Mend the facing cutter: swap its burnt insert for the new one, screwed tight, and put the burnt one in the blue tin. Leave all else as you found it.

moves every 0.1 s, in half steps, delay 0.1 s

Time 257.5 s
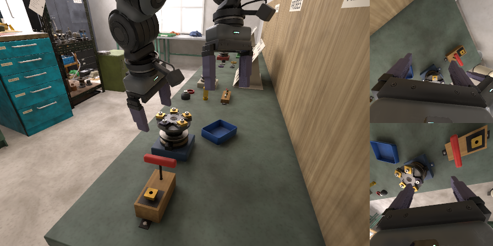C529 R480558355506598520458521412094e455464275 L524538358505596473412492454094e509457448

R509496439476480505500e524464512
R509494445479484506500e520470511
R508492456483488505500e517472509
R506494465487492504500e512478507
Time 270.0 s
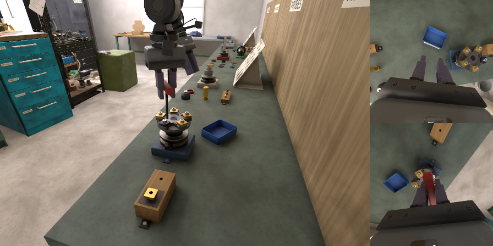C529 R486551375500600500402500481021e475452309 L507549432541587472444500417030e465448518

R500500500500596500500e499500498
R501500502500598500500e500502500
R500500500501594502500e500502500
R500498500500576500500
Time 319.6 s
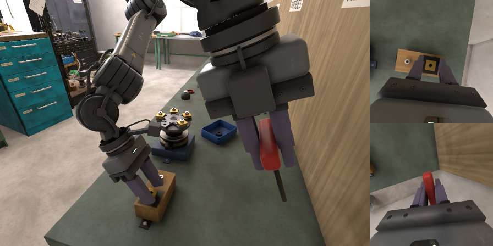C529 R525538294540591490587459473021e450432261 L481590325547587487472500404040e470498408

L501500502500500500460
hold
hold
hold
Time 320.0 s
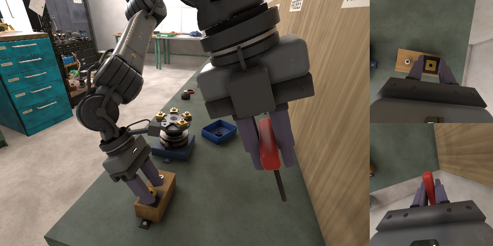C529 R525538294540591490587459473021e450432261 L481590325547587487472500404031e470498408

hold
hold
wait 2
L500478500
L500454500
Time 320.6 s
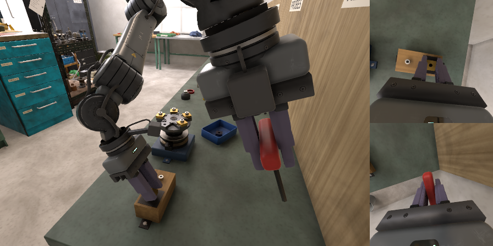C529 R525538294540591490587459473021e450432261 L481590325547587487472500404024e471498409

L502434508500502500500
L501422518500504500500
L503424539500506500500
L504434557500508500500
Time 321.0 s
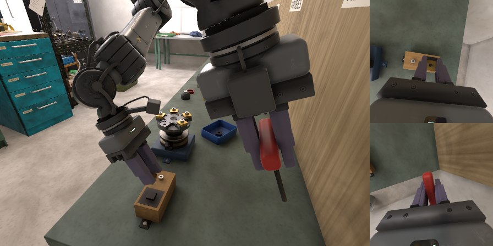C529 R526538294540591490587459473021e450432261 L481574328546587485470499405024e475500420

L508454577502512499500
L507474590502516499500
L508488598500518500500
L508498600500518500500
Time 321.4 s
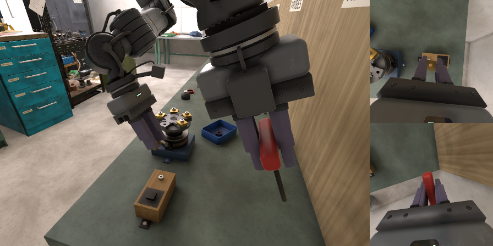C529 R525538294540591490587459473021e450432261 L483565345545587480460500408024e480501441

L506502600502516499500e542456600
L506502598502516499500
L505502588500516500500
L509502572500512500500
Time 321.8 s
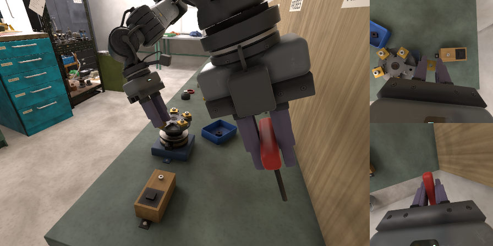C529 R525538294539591490587459473021e450432261 L484565367542587475449500414024e491487460

L503514547501508502500
L499524525501506502500
L501518510500502500500
hold
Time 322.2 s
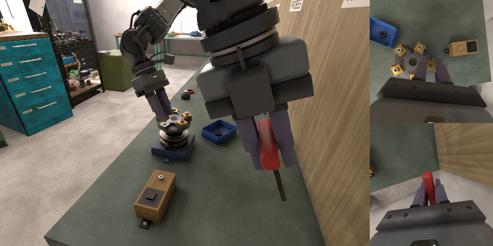C529 R525538293539591490587459473021e450432261 L485568376540587473444500417024e495480464

hold
hold
L502508499
L502516499
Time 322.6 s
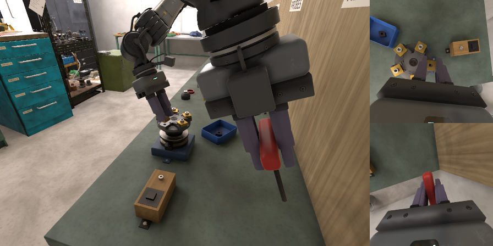C529 R526538294540591490587459473021e450432261 L485569376540587473444500417024e495480464

L500514500
L500512500
L500508500
L500506500
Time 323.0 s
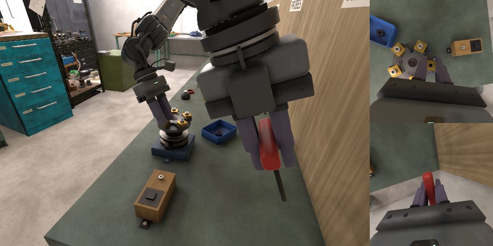C529 R525538294540591490587459473021e450432261 L485572376540587473444500417024e496480462

L499504502
L497502505500500500516
hold
hold
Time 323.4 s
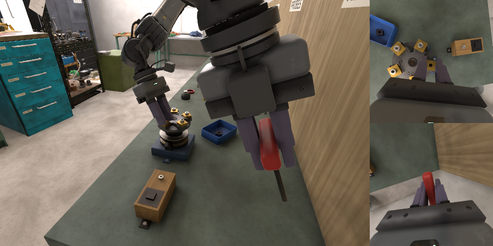C529 R526538294540591490587459473021e450432261 L485573377540587473444500417024e496480462

hold
hold
hold
hold
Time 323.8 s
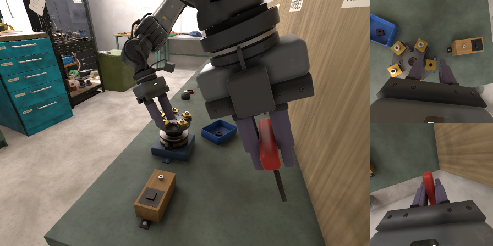C529 R525538294540591490587459473021e450432261 L485573377540587473444500417040e496480462

hold
L500482500
L501468496500502500490
L501470481500506500500
L500478465500512500500
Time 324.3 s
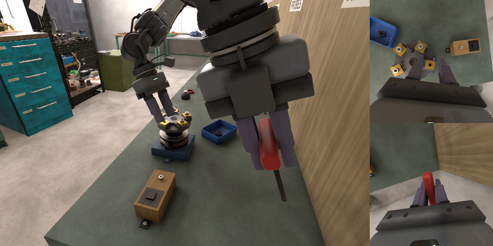C529 R526538294540591490587459473021e450432261 L485568375540587472442500418040e495480464

L500488442501520502500
L500496429502524501500
L500500421502528501500
L499500417501528502500
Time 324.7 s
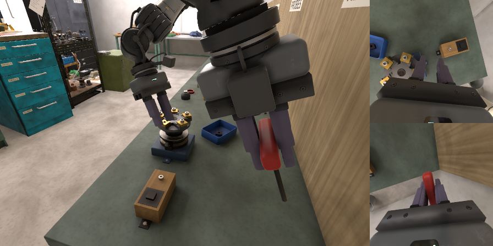C529 R525538293539591490587459473021e450432261 L485566361533588466429500430030e496482453

L501502418500528500500
L500510421498528501500
L498530430498526501500
L500548442499522498500
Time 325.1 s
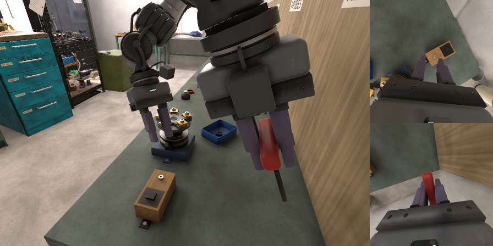C529 R526538294540591490587459473021e450432261 L485570343525588460416500446030e497481439

L499562461499514498500
L498570480498508501500
L498564494
L500550500
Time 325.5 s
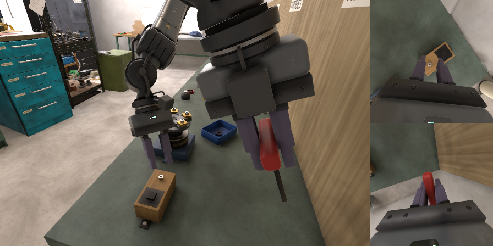C529 R525538294539591490587459473021e450432261 L484584337523588458412500453030e494485431

L501528502
hold
L500500500
hold
L500502500
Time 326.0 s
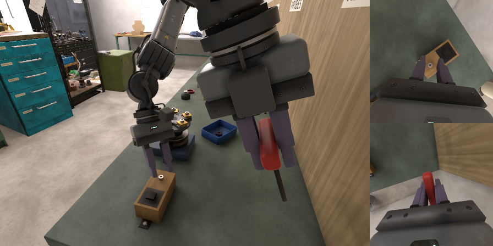C529 R525538294540591490587459473021e450432261 L484587338523588458412500453030e492486431

L500512500
L500522500
L499522498
L500518500
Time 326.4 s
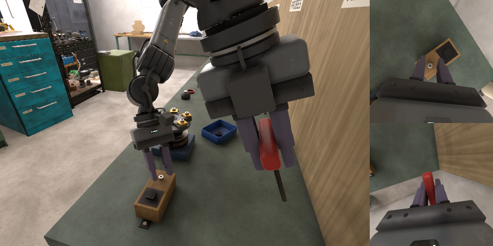C529 R525538294539591490587459473021e450432261 L484591337522588458412500453030e491488429

L501510502
hold
L500500500
L499500498500500500470
hold
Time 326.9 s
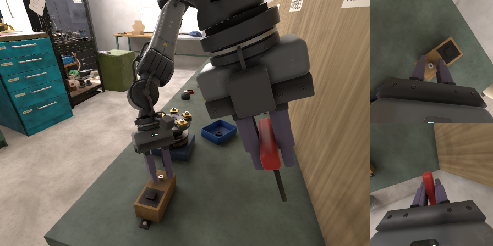C529 R526538294540591490587459473021e450432261 L485592338523588458412500453030e490488429

hold
hold
hold
hold
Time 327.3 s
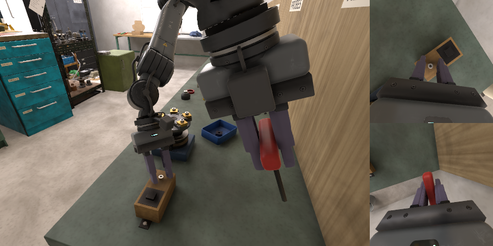C529 R525538294540591490587459473021e450432261 L484592337523588458412500453021e490488429

hold
hold
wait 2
L500476500
L501452502
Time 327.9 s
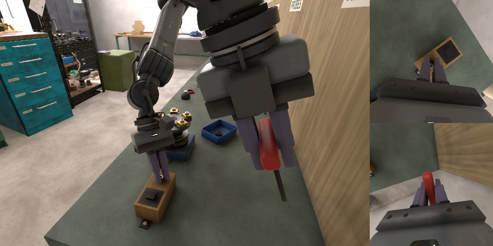C529 R525538294540591490587459473021e450432261 L484592337523588458412500453012e491488430

L503432503
L500420506500498500500
L500414521500496500500
L501420537500494500500
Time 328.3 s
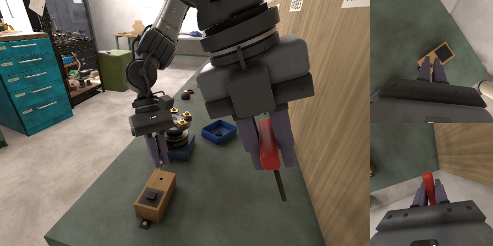C529 R526538293540591490587459473021e450432261 L484576339523588457412500452012e497482436

L502436562502490499500
L501454581502488499500
L501476596500486500500
L501492602500484500500
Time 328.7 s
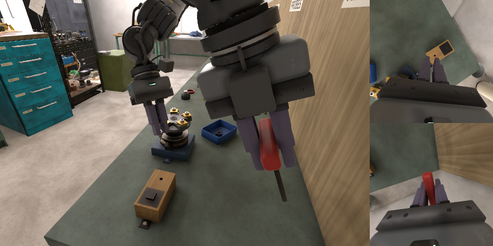C529 R525538293540591490587459473021e450432261 L484563353527588460416500445012e500477452

L501500596500484500500
L499504584500486500500
L500512558500490500500
L501520531
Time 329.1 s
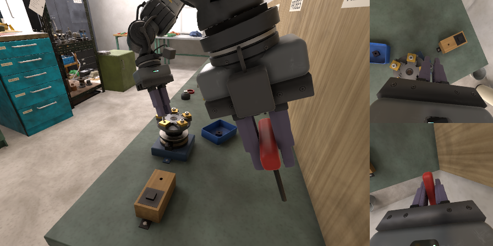C529 R526538294540591490587459473021e450432261 L484563373531588463423500436012e498474468

L501516512500498500500
hold
L498502501
hold
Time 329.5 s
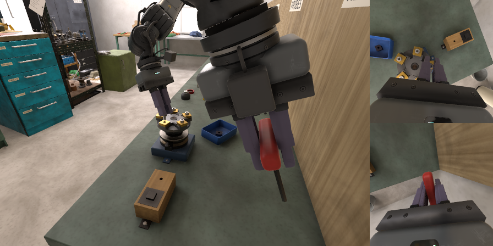C529 R525538294540591490587459473021e450432261 L485565376532588463424500435012e498474469

hold
L500504500
L500508500
L500510500
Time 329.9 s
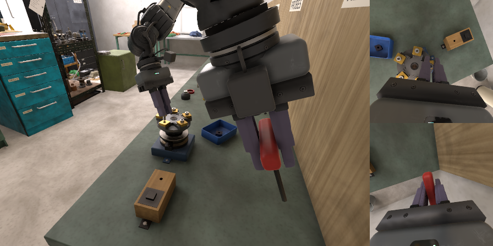C529 R526538294540591490587459473021e450432261 L484566376531588463424500435012e497474469

L500508500
L500508500
L500508500
hold
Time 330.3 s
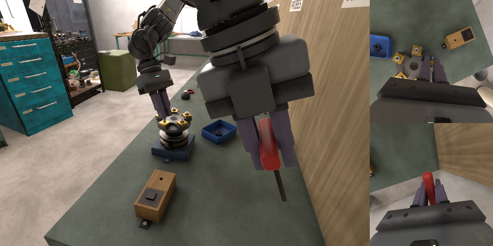C529 R525538294540591490587459473021e450432261 L484568376531588463424500435012e497475468

hold
hold
L502504499
L502506501
L501508502
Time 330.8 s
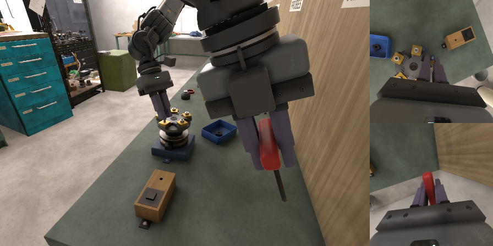C529 R525538294540591490587459473021e450432261 L485569376531588463424500435012e497475468

L501506502500500500524
L500504500
hold
hold
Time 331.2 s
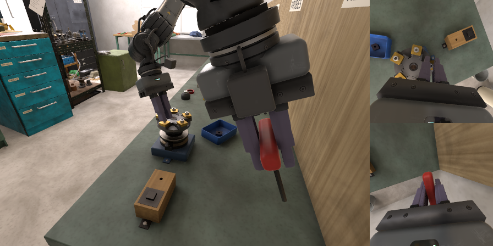C529 R526538294540591490587459473021e450432261 L485570376531588463424500435017e497475468

hold
hold
hold
hold
R491502517499494502500 L500480500
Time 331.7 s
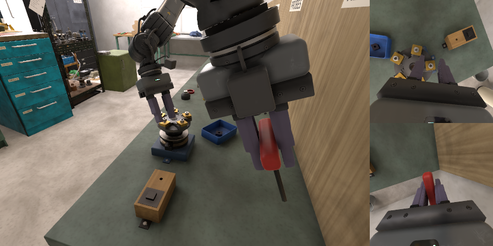C529 R525538294540591490587459473021e450432261 L485570376531588463424500435036e497475468

R481502535495486506500 L503462503
R472504554493478510500 L508462519500498500500
R464506569491474513500 L511466532500496500500
R459508574491472513500 L520474553500492500500
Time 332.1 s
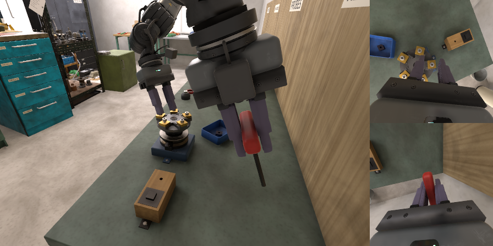C529 R519539305535593491593465489021e454431265 L486562380532588464425500434036e497471473

R457506575494470514500 L528480569500490500500
R457506575494470514500 L532482580500490500500
R460506576494468514500 L533480584500490500500
R458506577494468514500 L534480586500488500500e468452574
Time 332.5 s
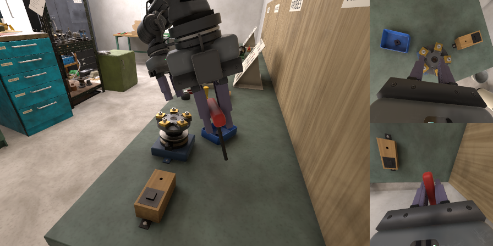C529 R510541321526596494596474513021e461431273 L493557397535587466430500428036e492463490

R459506574495470512500 L534480586500488500500
R459506574495470512500e532496551 L535478584499488498500
R457506575496468514500e533496557 L534480586499488498500
R458506577498468513500 L535480585499488498500
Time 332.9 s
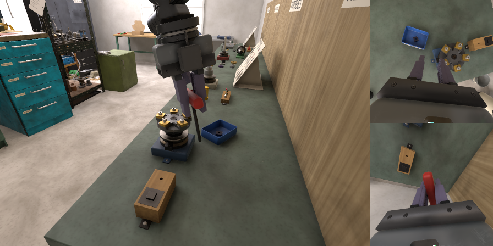C529 R501542338518598495592485537021e469430285 L500553416538587469437500422036e482452506

R457506575498468513500 L532480582500488500500
R459508574498468513500 L529482571500490500500
R461510574499470511500 L523488556499492498500
R460512570501470510500 L513494530
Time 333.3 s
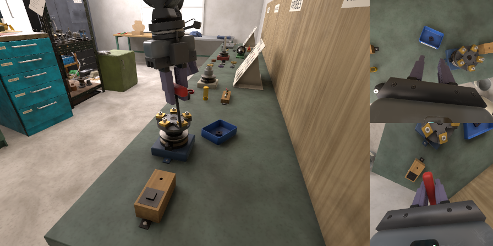C529 R492544355510599497581493558021e474432297 L506549431541587472443500417036e470445516

R461514566501470510500
R465516565501472510500 L502500499
R465518565501474510500 L500500500
R468516555502478508500
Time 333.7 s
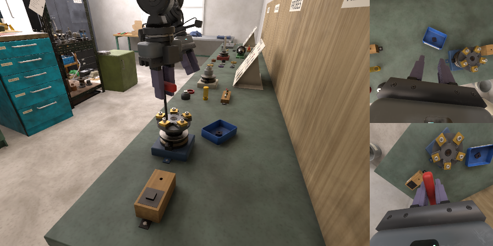C529 R483548369503600499567499574021e477436310 L507549432541587472444500417036e469445516

R479512542502482506500
R488506522501490504500
hold
hold
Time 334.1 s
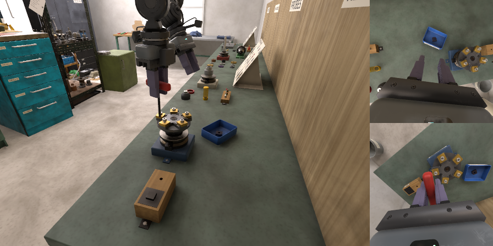C529 R480549375500600500561500580021e478438315 L507549432541587472444500417036e469445516

R501500498
hold
hold
R510504507
R517506514500502500500
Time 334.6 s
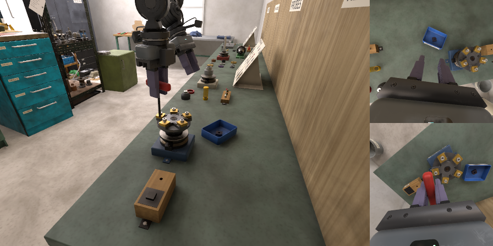C529 R480550375500600500561500580021e478438315 L507549432541587472444500417036e469445516

R515508514
R509510508
hold
R500502500
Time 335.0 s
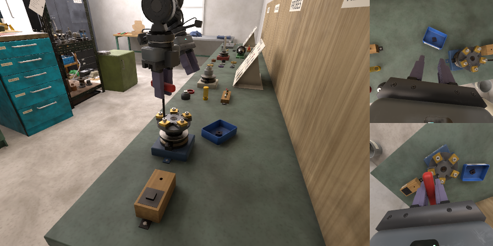C529 R483552377500600500561500579021e478440317 L507549432541587472444500417036e469445516

hold
hold
R501504502
R501508502
R500510500
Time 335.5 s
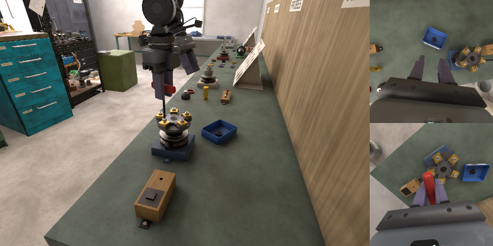C529 R483553378500600500561500579021e478440318 L507549432541587472444500417036e469445516

R500510500
hold
hold
R500504500500544500500
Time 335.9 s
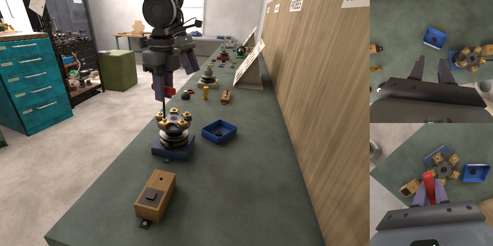C529 R483553378500600500561500579021e478441318 L507549432541587472444500417036e469445516

R500504500500588500500
R499504498500602500500
R499504498500604500500
R500504500500604500500
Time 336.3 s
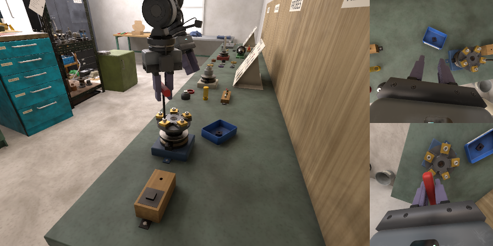C529 R483553378500600500598500520021e477448314 L507549432541587472444500417036e469445516

R500504500500604500500
R500504500500604500500
R500504500500604500500
R500504500500604500500e497510497
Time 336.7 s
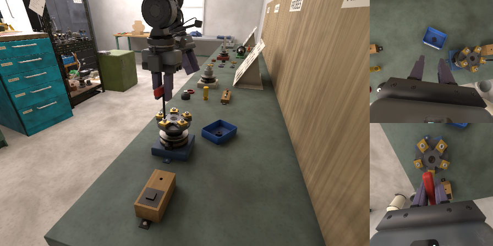C529 R483553378500600500584500445021e474455312 L507549432541587472444500417036e469445516

R500504500500604500500
R500504500499604498500e500500500
R498504501499604498500e500502500
R500504500500604500500e501498502
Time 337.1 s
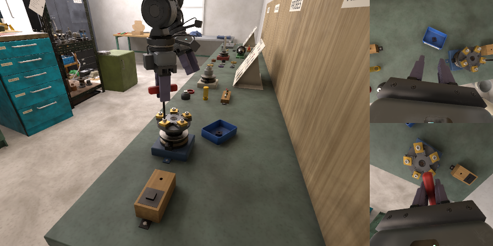C529 R483553378500600500521500402021e474455311 L507549432541587472444500417036e469445516

R500504500500604500500
R500504500500604500500e501500502
R500504500500604500500
R500504500500604500500e501498504
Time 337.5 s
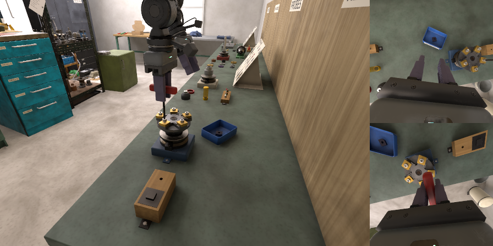C529 R483553378499600500446500416021e474456311 L507549432541587472444500417036e469445516

R500504500499604498500
R500504500500604500500e501498504
R502502499500604500500
R502502499500604500500e501500504
